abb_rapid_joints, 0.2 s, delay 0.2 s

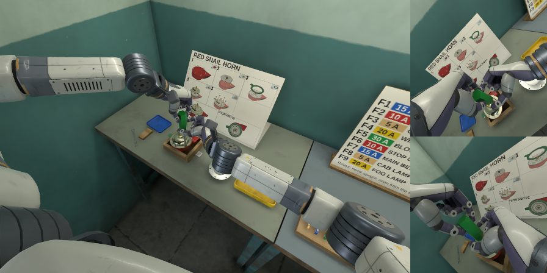R joints 54 -1 -84 78 -9 -28 146, 534 296 165, -1 95 -31, 100 1 0, 23, tips 15 20 124, 15 73 126, 6 43 74, -10 40 66, -22 39 59. L joints 108 71 -118 114 73 -45 30, 534 301 206, 0 0 -100, -94 34 0, 11, tips 15 -28 124, 16 -64 125, 7 -45 62, -10 -42 56, -22 -42 51. Torso joints 775. Base. Head 24 48. Camera 121 32 645, 61 27 -74, 41 -91 0
T_ROB_R: MoveAbsJ [54.0,-0.5,-84.5,77.8,-9.4,-27.7,145.7], vmax, fine, tool0;
T_ROB_R: g_MoveTo 22.9;
T_ROB_R: Set_thumb [14.6,20.1,124.3];
T_ROB_R: Set_index [15.3,72.9,125.6];
T_ROB_R: Set_middle [6.5,43.0,73.5];
T_ROB_R: Set_ring [-9.8,40.4,65.9];
T_ROB_R: Set_little [-21.6,39.2,59.3];
T_ROB_L: MoveAbsJ [108.3,71.1,-117.6,113.9,73.3,-44.9,30.0], vmax, fine, tool0;
T_ROB_L: g_MoveTo 11.3;
T_ROB_L: Set_thumb [14.9,-28.3,123.9];
T_ROB_L: Set_index [15.5,-64.1,125.3];
T_ROB_L: Set_middle [6.9,-45.2,62.3];
T_ROB_L: Set_ring [-10.1,-42.3,56.1];
T_ROB_L: Set_little [-21.9,-41.6,51.2];
Set_torso [774.6];
Set_base [0.0,0.0,0.0];
Set_head [24.0,48.0];

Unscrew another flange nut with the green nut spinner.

T_ROB_R: MoveAbsJ [54.0,-0.5,-84.5,77.9,-9.4,-27.8,145.7], vmax, fine, tool0;
T_ROB_R: g_MoveTo 23.2;
T_ROB_R: Set_thumb [14.8,19.5,124.4];
T_ROB_R: Set_index [15.2,73.4,125.6];
T_ROB_R: Set_middle [6.5,43.5,73.3];
T_ROB_R: Set_ring [-9.8,40.3,65.1];
T_ROB_R: Set_little [-21.4,39.2,59.4];
T_ROB_L: MoveAbsJ [104.5,63.4,-113.4,119.2,53.0,-72.0,86.2], vmax, fine, tool0;
T_ROB_L: g_MoveTo 0.0;
T_ROB_L: Set_thumb [18.0,-41.3,120.9];
T_ROB_L: Set_index [17.2,-51.7,121.4];
T_ROB_L: Set_middle [6.9,-45.2,62.2];
T_ROB_L: Set_ring [-10.1,-42.9,55.9];
T_ROB_L: Set_little [-21.4,-41.2,51.5];
Set_base [0.0,0.1,0.0];
Set_head [23.9,48.0];
